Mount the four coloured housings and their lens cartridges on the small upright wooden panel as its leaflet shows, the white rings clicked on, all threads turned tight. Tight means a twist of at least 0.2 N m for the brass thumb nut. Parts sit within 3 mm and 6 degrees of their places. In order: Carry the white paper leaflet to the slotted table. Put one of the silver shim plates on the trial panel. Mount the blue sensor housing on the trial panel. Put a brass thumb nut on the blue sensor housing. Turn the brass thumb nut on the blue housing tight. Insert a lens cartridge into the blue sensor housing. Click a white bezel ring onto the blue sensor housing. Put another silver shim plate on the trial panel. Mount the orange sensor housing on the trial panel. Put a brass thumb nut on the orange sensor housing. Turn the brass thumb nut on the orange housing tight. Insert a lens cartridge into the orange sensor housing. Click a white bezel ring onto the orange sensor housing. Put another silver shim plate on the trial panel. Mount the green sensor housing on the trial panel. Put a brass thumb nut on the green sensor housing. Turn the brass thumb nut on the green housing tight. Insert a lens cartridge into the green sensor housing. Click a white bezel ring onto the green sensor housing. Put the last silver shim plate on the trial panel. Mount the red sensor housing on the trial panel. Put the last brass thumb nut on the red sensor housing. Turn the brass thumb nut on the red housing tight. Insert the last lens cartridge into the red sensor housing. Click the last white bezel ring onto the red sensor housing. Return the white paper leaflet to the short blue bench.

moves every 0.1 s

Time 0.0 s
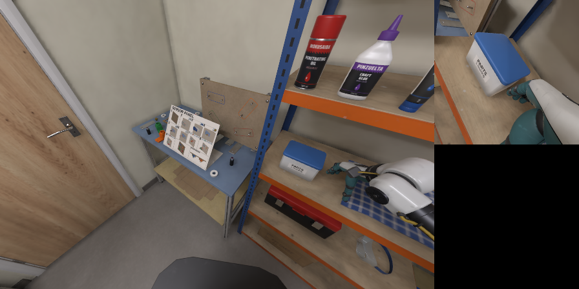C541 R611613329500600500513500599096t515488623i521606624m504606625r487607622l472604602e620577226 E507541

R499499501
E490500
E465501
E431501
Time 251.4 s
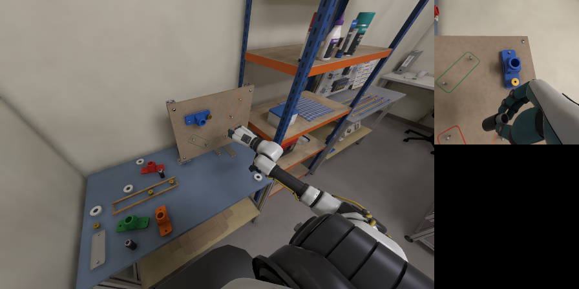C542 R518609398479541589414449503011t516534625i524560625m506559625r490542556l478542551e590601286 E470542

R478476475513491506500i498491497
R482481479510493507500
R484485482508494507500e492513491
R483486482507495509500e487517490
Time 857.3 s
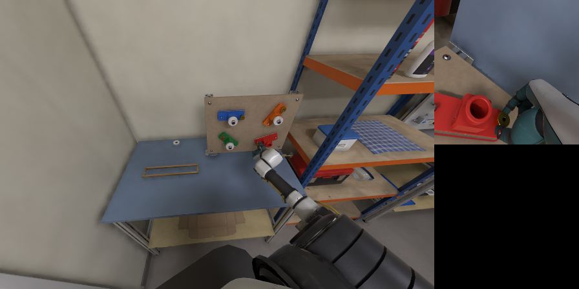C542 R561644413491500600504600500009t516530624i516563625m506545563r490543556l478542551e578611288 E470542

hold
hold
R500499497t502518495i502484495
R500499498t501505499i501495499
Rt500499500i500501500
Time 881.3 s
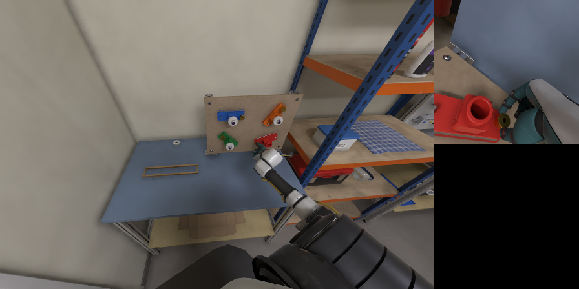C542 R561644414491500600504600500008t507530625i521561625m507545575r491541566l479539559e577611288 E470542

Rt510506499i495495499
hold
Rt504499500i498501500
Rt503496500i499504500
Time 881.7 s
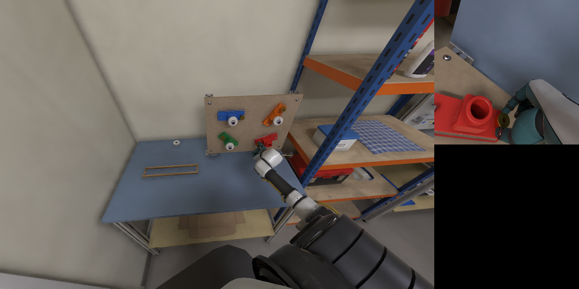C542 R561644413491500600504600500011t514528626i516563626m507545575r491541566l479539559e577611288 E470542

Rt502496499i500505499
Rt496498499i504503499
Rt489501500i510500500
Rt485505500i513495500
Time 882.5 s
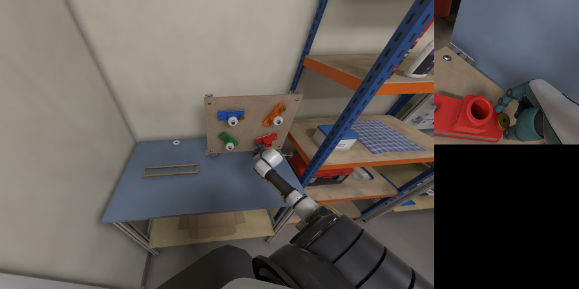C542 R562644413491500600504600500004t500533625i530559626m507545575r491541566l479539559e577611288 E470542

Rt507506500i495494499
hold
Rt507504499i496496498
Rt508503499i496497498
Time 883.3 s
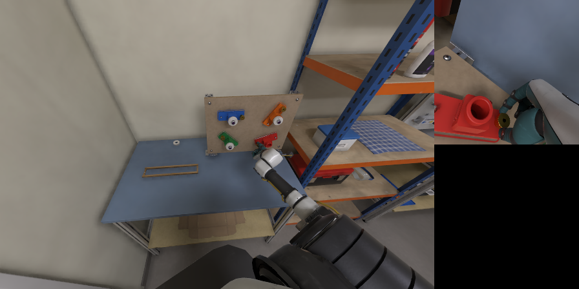C542 R561644414491500600504600500009t509529625i520562626m507545575r491541566l479539559e577611288 E470542

Ri496495498
Rt505500500i497501500
Rt503498500i498503500
Rt502496500i499505500
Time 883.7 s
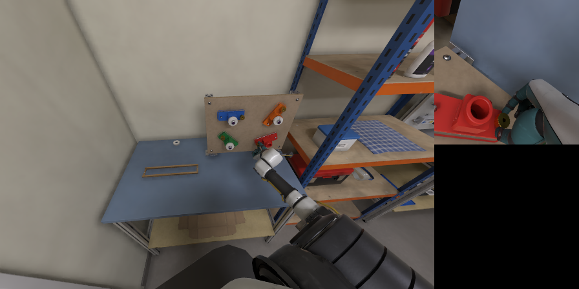C542 R561644414491501600504600500013t515527625i515564626m507545575r491541566l479539559e577611288 E470542

Rt498497500i502504500
Rt492499500i508501500
Rt487504500i513497500
Rt486507500i513493500
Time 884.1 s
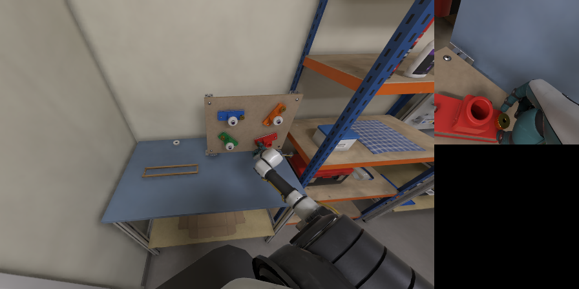C542 R562644413491500600504600500016t507525625i523567626m507545575r491541566l479539559e577611288 E470542

Rt492508500i508493500
Rt499508499i501493499
Rt505509499i496492498
Rt507508499i495492498
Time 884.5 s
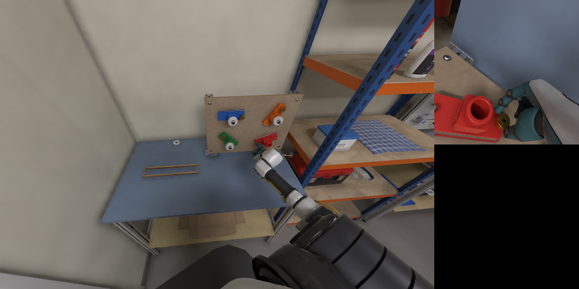C542 R561644414491500600504600500002t501534625i529558625m507545575r491541566l479539559e577611288 E470542

Rt507504500i496495499
Ri496496499
Rt508503500i496497499
Rt509503499i495497498
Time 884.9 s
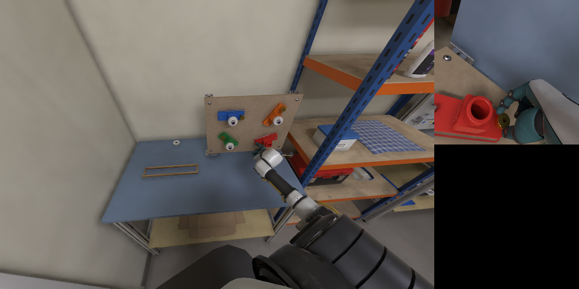C542 R562644413491500600504600500004t502532625i527558626m507545575r491541566l479539559e577611288 E470542

Rt510504499i494497498
Rt510505499i493497498
Rt510505499i494496499
Rt509506498i495495498
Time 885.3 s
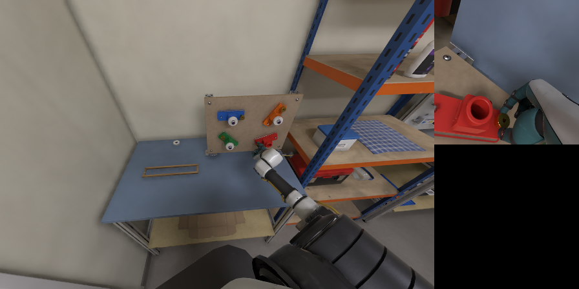C542 R561644413491500600504600500010t510529625i519563626m507545575r491541566l479539559e577611288 E470542

Rt507507498
Rt503499500i498502500
Rt502496500i499505500
Rt501496500i501505500
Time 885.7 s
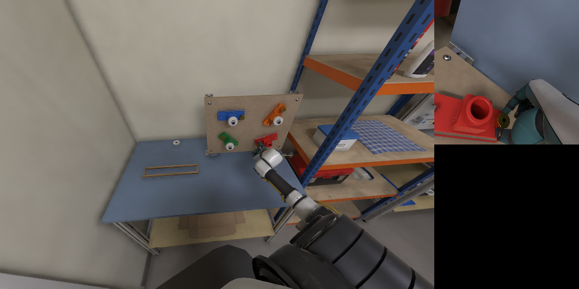C542 R562644413491501600504600500014t514526625i515565625m507545575r491541566l479539559e577611288 E470542

Rt495498500i505503500
Rt489502500i511498500
Rt485506500i513494500
Rt489508500i510492500
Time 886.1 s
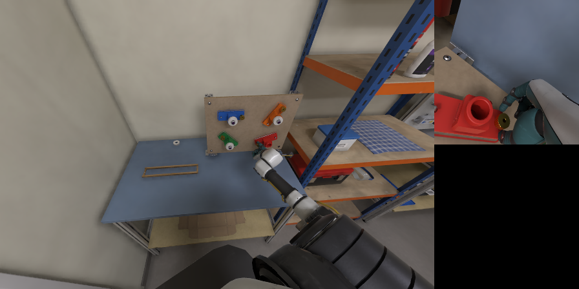C542 R562644413491500600504600500015t507525625i524567626m507545575r491541566l479539559e577611288 E470542

Rt496508500i504493500
Rt503508499i498493499
Rt506509499i495492498
Rt507505500i496495499
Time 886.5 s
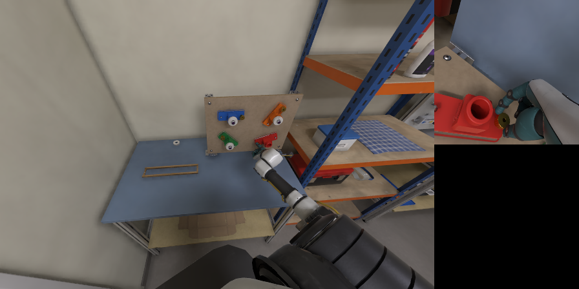C542 R561644414491500600504600500002t501534625i529558625m507545575r491541566l479539559e577611288 E470542

Rt507504500
Rt507503500i496496499
Rt508503499i495497498
Rt509503499i494497498
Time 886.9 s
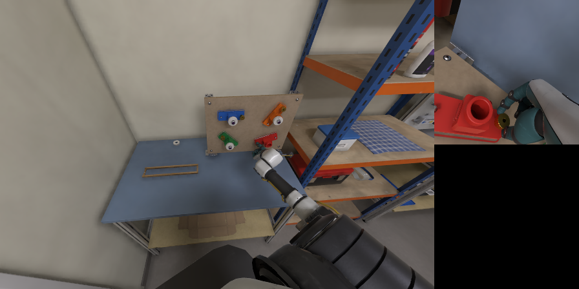C542 R562644413491501600504600500006t504531625i525560626m507545575r491541566l479539559e577611288 E470542

Rt511504499i494497498
Rt511505499i494496498
Rt510506498i494495498
Rt508507498
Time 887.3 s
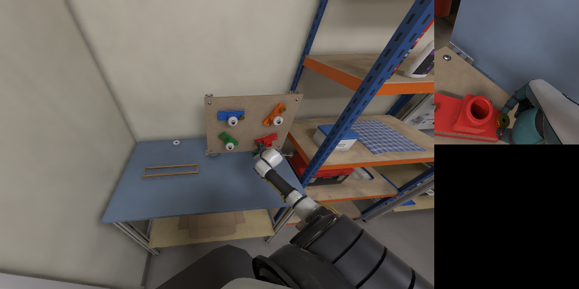C542 R561644414491501600504600500011t512528625i517563626m507545575r491541566l479539559e577611288 E470542

Rt504500500i497501500
Rt502497500i499504500
Rt501496500i500505500
Rt498497500i504503500
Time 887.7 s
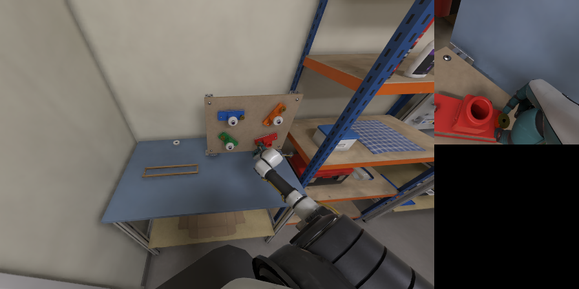C542 R562644413491501600504600500016t515525625i515567626m507545575r491541566l479539559e577611288 E470542

Rt491500500i509500500
R499498500t486504500i513496500
Rt486507500i512493500
Rt493508500i506493500
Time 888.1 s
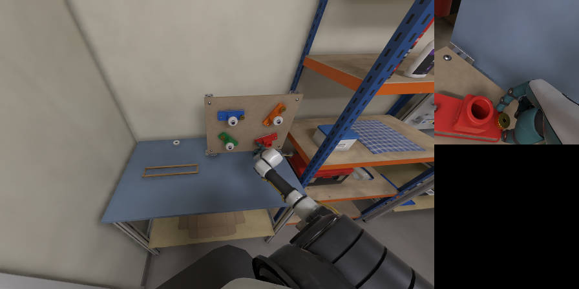C542 R562644414491500600504600500010t499528625i530562626m507545575r491541566l479539559e577611288 E470542

Rt501509500i500493499
Rt506509499i496492498
Rt506508499i495493498
Rt506504500i496496499
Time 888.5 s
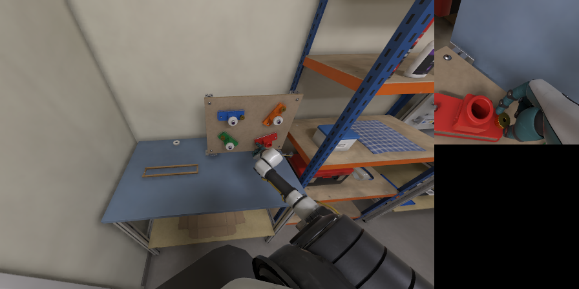C542 R562644414491500600504600500002t501534625i528558625m507545575r491541566l479539559e577611289 E470542

Rt507503500i496496499
Rt508503500i496497499
Rt509503499i495497498
Rt510504499i494497498
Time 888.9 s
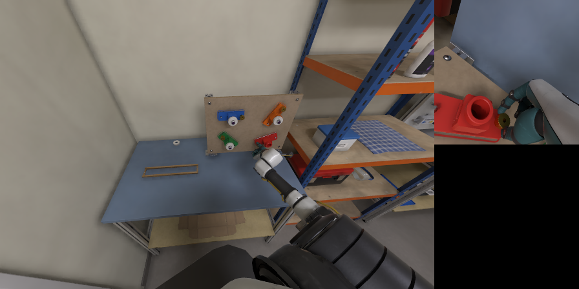C542 R562644414491501600504600500007t505531625i524560626m507545575r491541566l479539559e577611288 E470542

Rt511504498i494496498
Rt510506498i494495498
Rt509507498i495494498
hold
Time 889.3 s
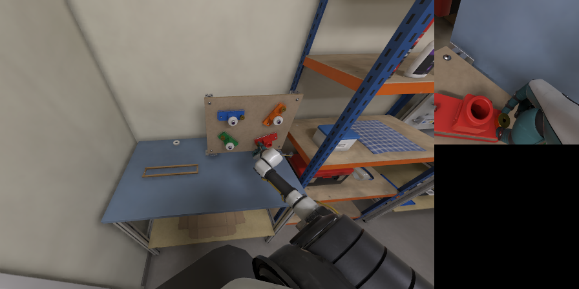C542 R561644414491501600504600500011t514528625i516563625m507545575r491541566l479539559e577611288 E470542

Rt503498500i499503500
Rt502496500i500505500
Rt499496500i501505500
Rt493499500i506502500
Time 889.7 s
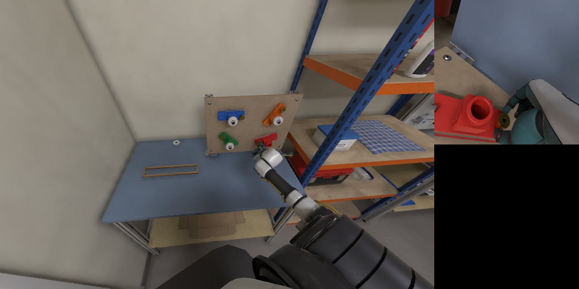C542 R562644414491500600504600500017t515524625i516568625m507545575r491541566l479539559e577611289 E470542

Rt487503500i512498500
Rt486507500i514494500
Rt490508500i509492500
Rt498508500i502492500
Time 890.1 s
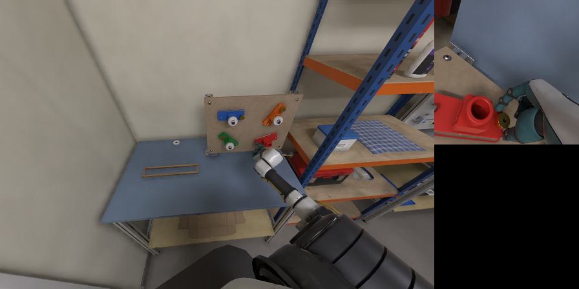C542 R562644414491500600504600500007t499531625i531561626m507545575r491541566l479539559e577611288 E470542

Rt504508500i496492499
Rt507508499i495492498
Rt507505500i496495499
Ri497496499
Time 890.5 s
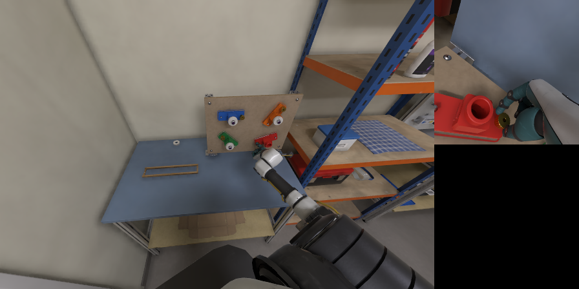C542 R561644414491500600504600500003t502534625i528558626m507545575r491541566l479539559e577611289 E470542

Rt507503499i496496498
Rt509503499i495497498
Rt510503499i494497498
Rt511504499i494497498
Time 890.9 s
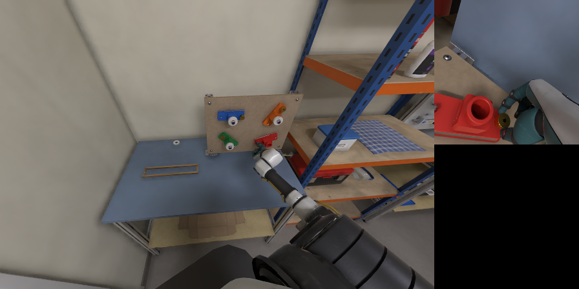C542 R562644414491501600504600500008t506530625i523561626m507545575r491541566l479539559e577611288 E470542

Rt510505499i494496498
Rt510506498i495495498
Ri496494498
Rt504499500i498501500
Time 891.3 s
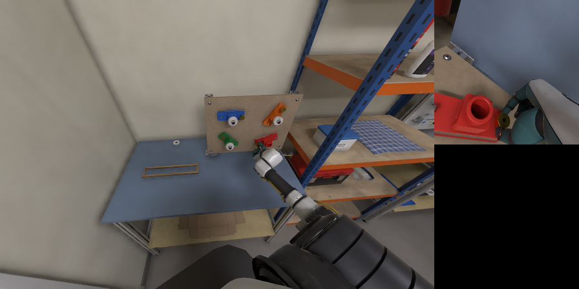C542 R561644414491500600504600500011t514528625i515563625m507545575r491541566l479539559e577611288 E470542

Rt502496500i499504500
Rt501496500i500505500
Rt496498500i504503500
Rt490501500i510499500
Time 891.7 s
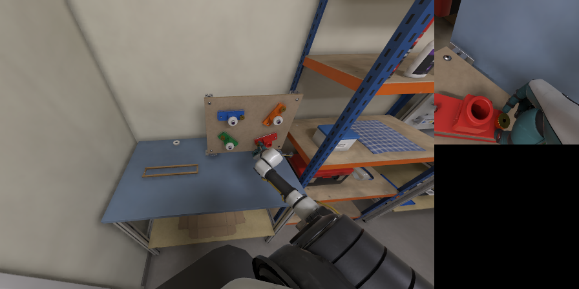C542 R562644414491500600504600500017t513524625i518568626m507545575r491541566l479539559e577611289 E470542

Rt486505500i514495500
Rt487507500i512493500
Rt494508500i505493500
Rt502509500i499492499
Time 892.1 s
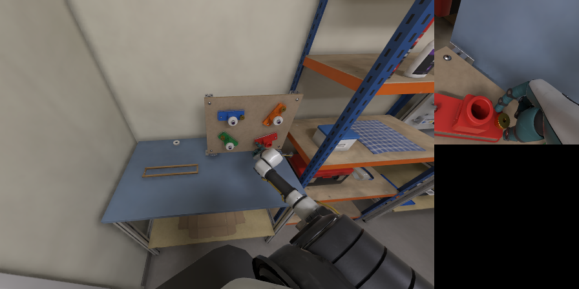C542 R562644414491500600504600500006t499531625i531560626m507545575r491541566l479539559e577611288 E470542

Rt507509499i495492498
Rt507506500i495494499
Rt506504500i496496499
Rt507503500i496496499
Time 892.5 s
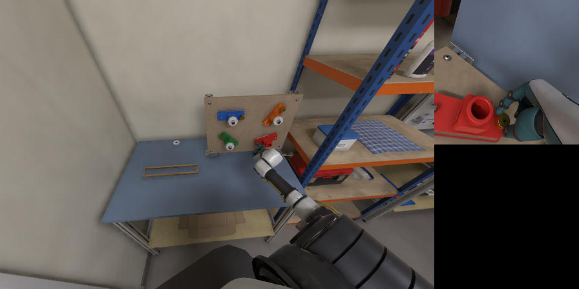C542 R562644414491500600504600500003t502534625i527558626m507545575r491541566l479539559e577611289 E470542

Rt508503499i495497498
Rt509503499i494497498
Rt510504499i494497498
Rt510505499i494496498
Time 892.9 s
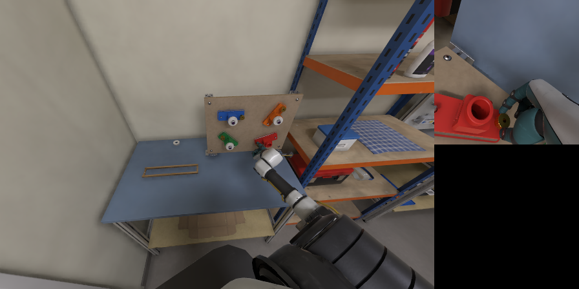C542 R562644414491501600504600500009t507529625i521562626m507545575r491541566l479539559e577611288 E470542

Rt510506498i495495498
Rt509507498i496494498
Rt505500500i497501500
Rt502498500i498503500
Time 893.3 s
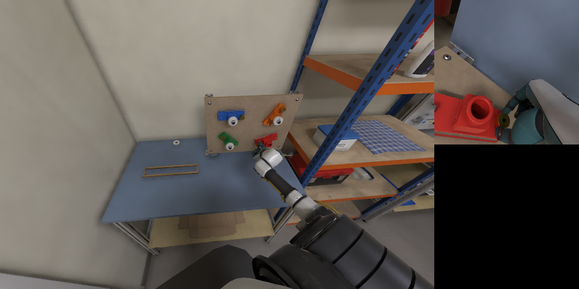C542 R561644414491501600504600500012t514527625i515564626m507545575r491541566l479539559e577611288 E470542

Rt501496500i499505500
Rt498497500i502504500
Rt492499500i508501500
Rt487504500i513496500
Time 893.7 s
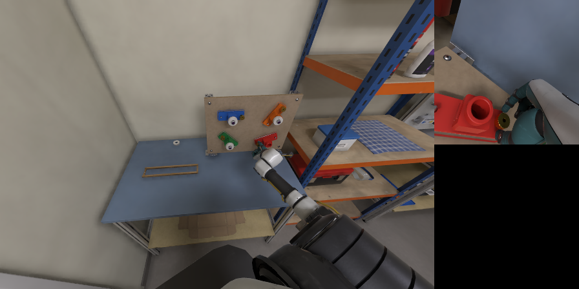C542 R561644414491500600504600500017t509524625i520568626m507545575r491541566l479539559e577611288 E470542

Rt486507500i513493500
Rt492508500i508493500
Rt499508499i501493499
Rt505509499i496492498
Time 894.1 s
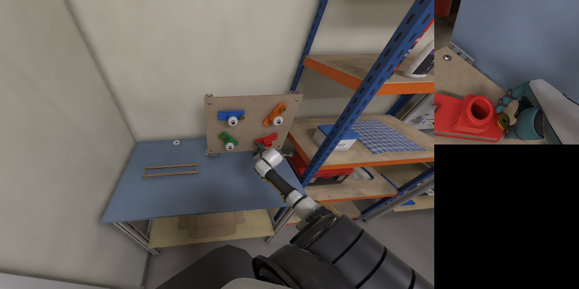C542 R561644414491500600504600500003t500534625i530559625m507545575r491541566l479539559e577611288 E470542

Rt507508499i495492498
Rt507504500i496495499
Rt507503500i497496499
Rt508503500i496497499
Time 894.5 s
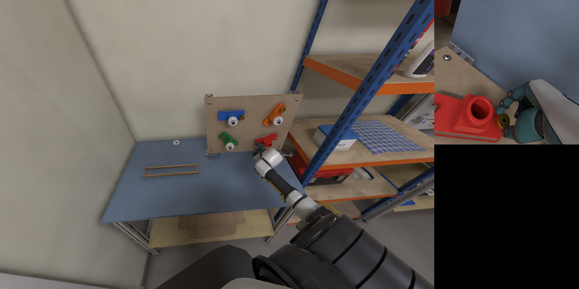C542 R562644414491500600504600500003t502533625i527558626m507545575r491541566l479539559e577611288 E470542

Rt509503499i495497498
Rt510503499i494497498
Rt511504499i494497498
Rt510505499i494496498
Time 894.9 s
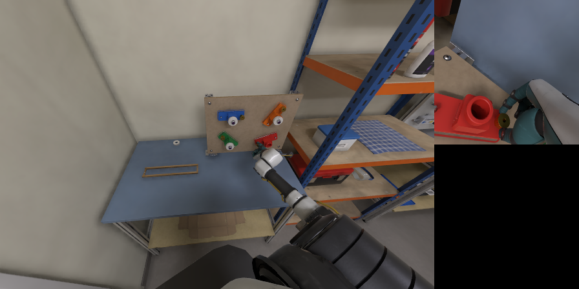C542 R562644414491501600504600500010t509529625i521562626m507545575r491541566l479539559e577611288 E470542

Rt510507498i495495498
Rt508507498
Rt504499500i498502500
Rt501496500i499504500
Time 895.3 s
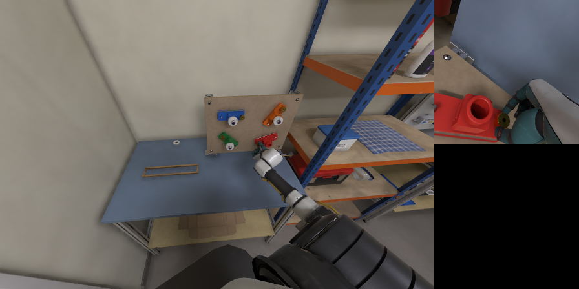C542 R561644414491500600504600500013t515527625i516565625m507545575r491541566l479539559e577611288 E470542

Rt500496500i500504500
Rt495498500i505502500
Rt489502500i511499500
Rt486506500i514495500
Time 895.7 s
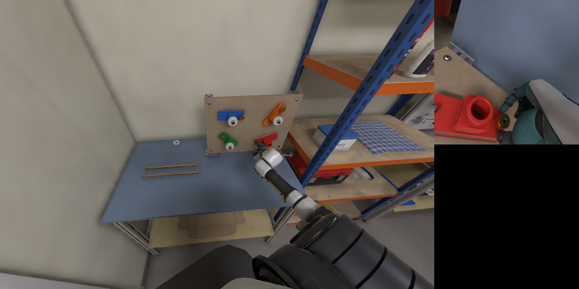C542 R562644414491500600504600500015t507525625i524566626m507545575r491541566l479539559e577611288 E470542

Rt489508500i510493500
Rt496508500i504493500
Rt503508500i498492499
Rt506508499i495492498
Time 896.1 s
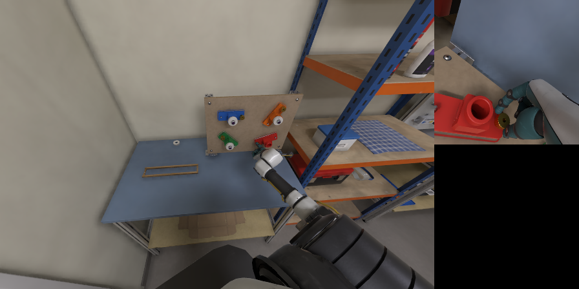C542 R561644414491500600504600500002t501534625i529557625m507545575r491541566l479539559e577611288 E470542

Rt507505500
Ri496496499
Rt507503500i496497499
Rt508503499i495497498
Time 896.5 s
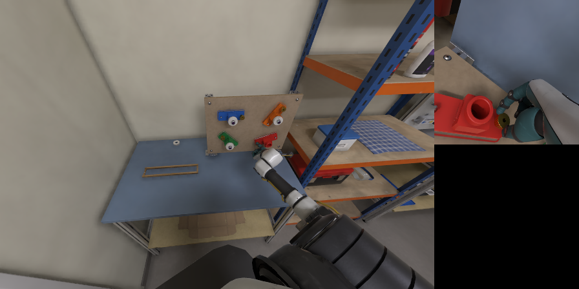C542 R562644414491500600504600500003t502533625i527558626m507545575r491541566l479539559e577611288 E470542

Rt509503499i494497498
Rt510504498i494497498
Rt510505498i494496498
Rt510506498i495495498
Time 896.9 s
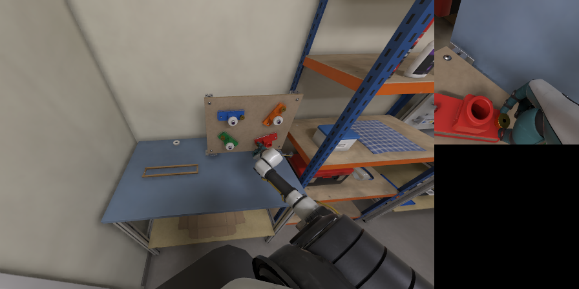C542 R562644414491501600504600500010t510528625i519563625m507545575r491541566l479539559e577611288 E470542

R499498499t508507499i496494499
Rt504500500i497501500
Rt503497500i499504500
Rt502496500i500505500
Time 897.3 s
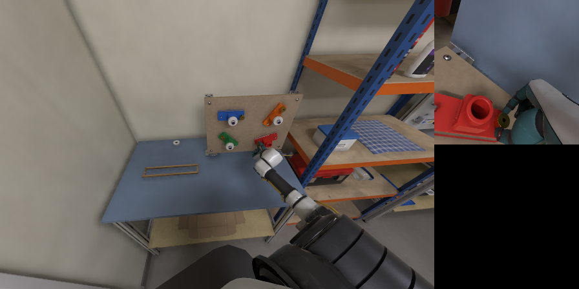C542 R561644414491500600504600500014t515526625i515566626m507545575r491541566l479539559e577611289 E470542

Rt497497500i503503500
Rt491500500i509500500
Rt486505500i513495500
Rt487507500i513493500
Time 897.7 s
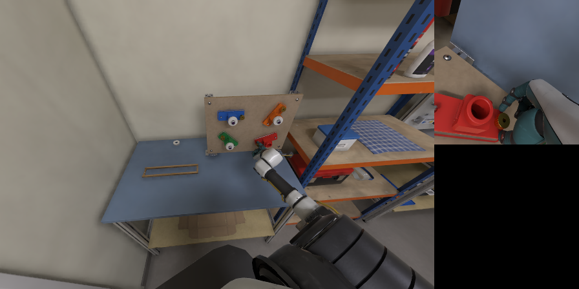C542 R561644414491500600504600500013t504526625i527565626m507545575r491541566l479539559e577611289 E470542

Rt493508500i507493500
Rt501508500i500493499
Rt505509499i495492498
Rt506508499i494492498
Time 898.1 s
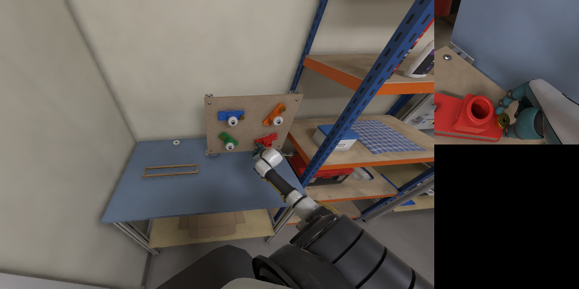C542 R561644414491500600504600500002t501534625i529557625m507545575r491541566l479539559e577611289 E470542

Rt506504500i496496499
Rt507503500
Rt508503499i496497498
Rt509503499i495498498
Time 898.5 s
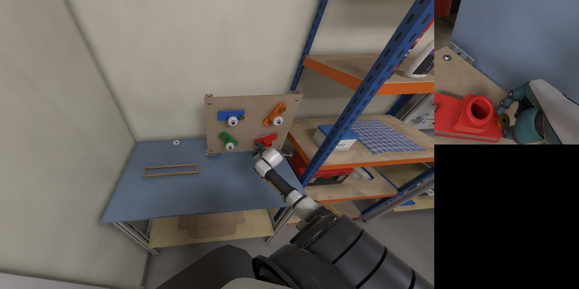C542 R561644414491501600504600500005t504532625i526559625m507545575r491541566l479539559e577611289 E470542

Rt510503499i494497498
Rt510504499i494497499
Rt510505499i494496499
Rt509507498i495495498
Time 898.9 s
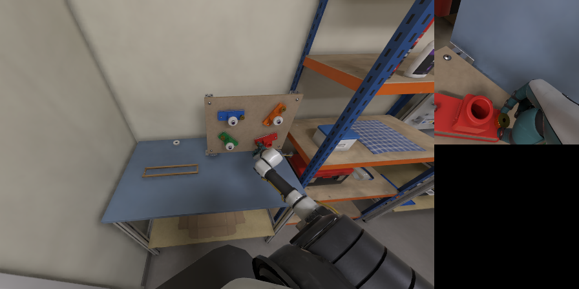C542 R561644414491501600504600500010t512528625i518563626m507545575r491541566l479539559e577611289 E470542

hold
Rt503498500i498502500
Rt502495500i500505500
Rt499496500i501505500
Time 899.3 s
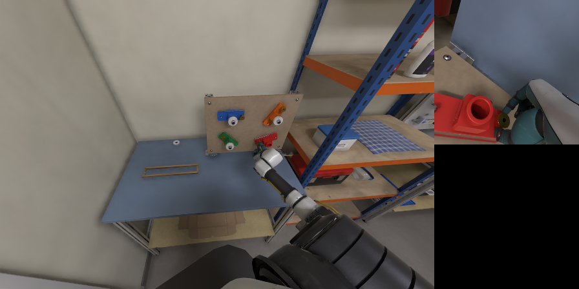C542 R561644414491501600504600500015t515525625i515566625m507545575r491541566l479539559e577611289 E470542

Rt494499500i507502500
Rt488503500i512497500
Rt486507500i514494500
Rt490508500i509493500
